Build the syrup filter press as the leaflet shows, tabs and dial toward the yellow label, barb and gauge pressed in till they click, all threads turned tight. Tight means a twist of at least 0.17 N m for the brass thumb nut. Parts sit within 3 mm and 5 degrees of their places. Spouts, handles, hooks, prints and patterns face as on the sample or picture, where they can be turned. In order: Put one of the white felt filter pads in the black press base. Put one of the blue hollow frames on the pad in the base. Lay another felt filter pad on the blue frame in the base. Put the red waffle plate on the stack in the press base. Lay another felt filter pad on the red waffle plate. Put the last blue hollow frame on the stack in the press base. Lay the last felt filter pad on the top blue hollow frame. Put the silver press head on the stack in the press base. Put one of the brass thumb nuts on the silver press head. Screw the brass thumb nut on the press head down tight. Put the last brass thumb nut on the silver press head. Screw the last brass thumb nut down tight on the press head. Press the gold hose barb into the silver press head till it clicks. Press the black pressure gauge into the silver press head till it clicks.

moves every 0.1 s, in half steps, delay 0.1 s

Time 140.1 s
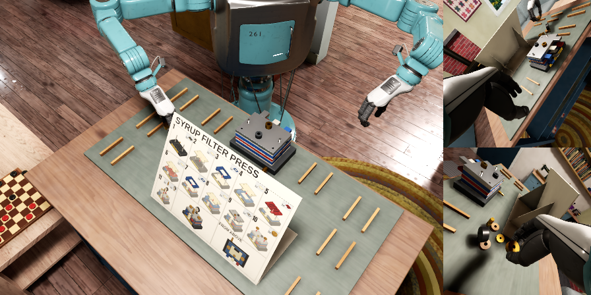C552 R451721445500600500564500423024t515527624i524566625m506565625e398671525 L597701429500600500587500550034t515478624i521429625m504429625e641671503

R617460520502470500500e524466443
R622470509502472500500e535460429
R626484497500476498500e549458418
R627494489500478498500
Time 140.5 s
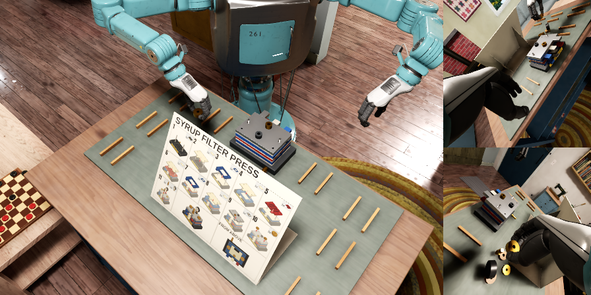C552 R475713449499600500578501438024t515527624i524566625m506565625e403664514 L597701429500600500587500550034t515478624i521429625m504429625e641671503

R619504484500482498500
R609510484500484498500
R591512485500486498500e560486438
R571510487500490500500e554488452
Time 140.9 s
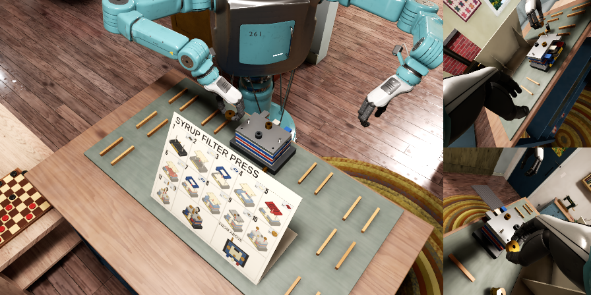C552 R499714446500600501586500449024t515527624i524566625m506565625e416658497 L597701429500600500587500550034t515478624i521429625m504429625e641671503

R546506490498494500500e537494469
R526504493e521500483
R512504496500498498500e506500494
hold
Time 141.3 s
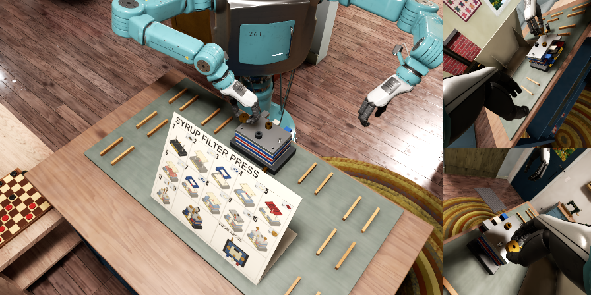C552 R508716444500600500588500452024t515527624i524566625m506565625e424656490 L597702429500600500587500550034t515478624i521429625m504429625e641671503

hold
R500498500
hold
hold
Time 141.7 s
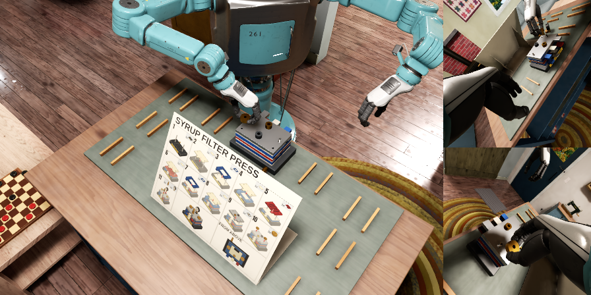C552 R509716444500600500588500453024t515527624i524566625m506565625e425656489 L597701429500600500587500550034t515478624i521429625m504429625e641671503

hold
R510502512
R517508525502500500500
R517512525
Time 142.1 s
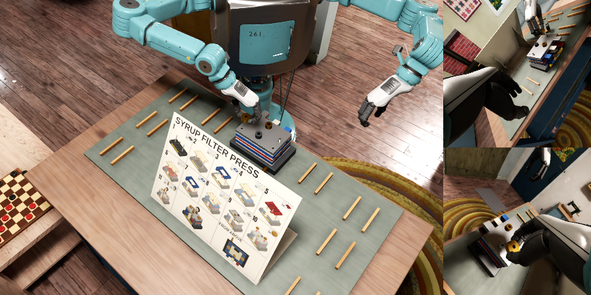C552 R510716446500600501588500453024t515527624i524566625m506565625e425656489 L597701429500600500587500550034t515478624i521429625m504429625e641671503

R509516514
R504516506
R502514502
R500512500
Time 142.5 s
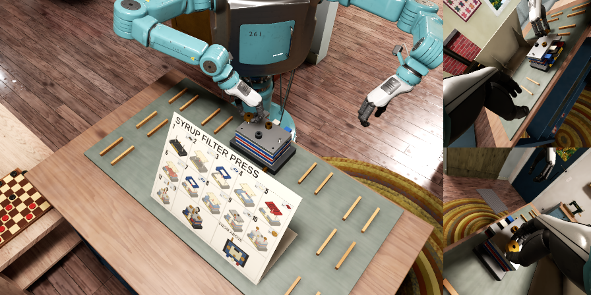C552 R512719448500600501588500453024t515527624i524566625m506565625e426656488 L597702429500600500587500550034t515478624i521429625m504429625e641671503

R500512500
hold
R500504500
hold
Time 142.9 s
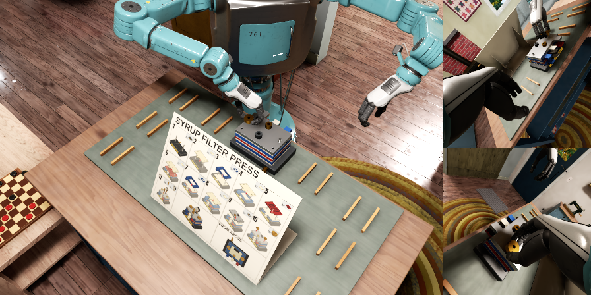C552 R512721448500600501588500453024t515527624i524566625m506565625e426657488 L597701429500600500587500550034t515478624i521429625m504429625e641671503

hold
R500502500502530500500
R500502502502562500500e500498500
R500502502500582500500e504524490
R500502500500594500500t503512497i499494499e519538477
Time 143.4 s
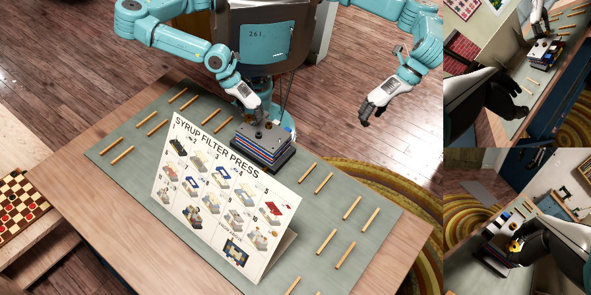C552 R512721449500600502572501431024t514527624i524566625m507566625e426656488 L597701429500600500587500550034t515478624i521429625m504429625e641671503

R500500500498598500500
R500500500498592500500t503511498
R500500500498566500500t501505499i500497499m500498499
R500500500498532500500t499500500i500500499m500501500
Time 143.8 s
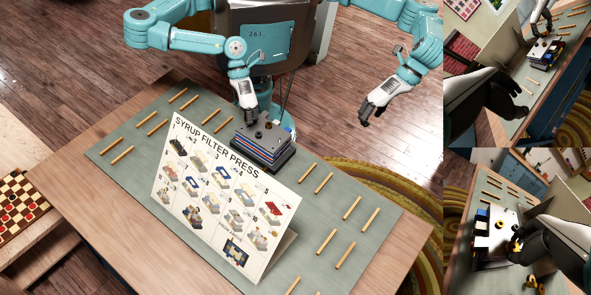C552 R512721449502600501516501401024t515527624i524566625m507565625e433661483 L597702429500600500587500550034t515478624i521429625m504429625e641671503

Rt499499500i500501500
Rt500499500i500502500m500502500
Rt500498500i500503500m500502500
Rt500497500i500504500m500504500
Rt500494500i500505500m500506500
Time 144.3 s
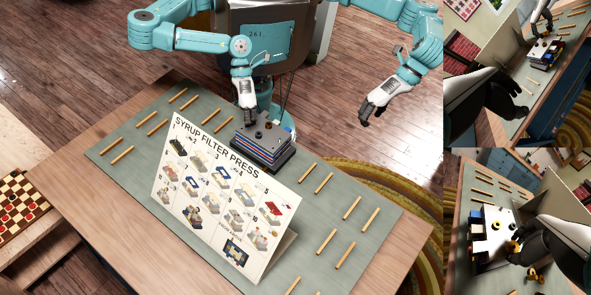C552 R512721449502600500508500400028t514525624i524569625m507568625e436661481 L597701429500600500587500550034t515478624i521429625m504429625e641671503

Rt501495500
Rt501497500
Ri500501500
hold
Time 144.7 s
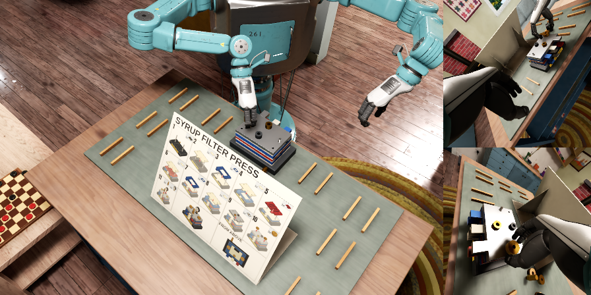C552 R512721449502600500508500400039t515520624i524574625m507574625e436661481 L597701429500600500587500550034t515478624i521429625m504429625e641671503

hold
Ri500501500m500501500
R500498500488500500500t500494500i500506500m500507500
R502496498476500501500i500506500
R502494492470502501500
R505494486472502501500e508498494
